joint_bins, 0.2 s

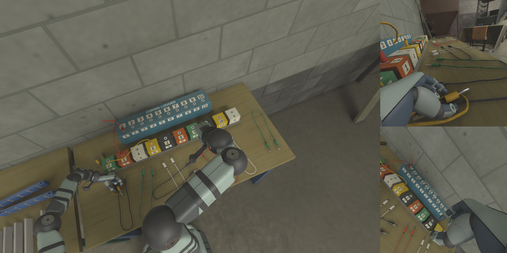R joints 165 -11 -74 100 -76 -35 2, 390 -382 1234, 0 0 -100, 100 0 0, 15, tips 13 20 104, 12 59 106, 5 36 62, -8 34 55. L joints 86 18 53 49 25 -71 -87, 490 85 811, -65 -17 -74, -24 97 -1, 15, tips 14 -20 105, 13 -59 105, 6 -36 62, -8 -33 56. Torso joints 702. Base. Camera 115 -268 1915, 45 -13 -89, -38 -92 -6

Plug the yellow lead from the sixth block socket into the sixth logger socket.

128 128 128 128 128 128 128 48 128 128 128 128 128 128 128 128 128 128 128 128 128 128 128 127 128 127 128 33 128 124 128 128 131 128 128 128 128 128 128 128 128 128 128 128
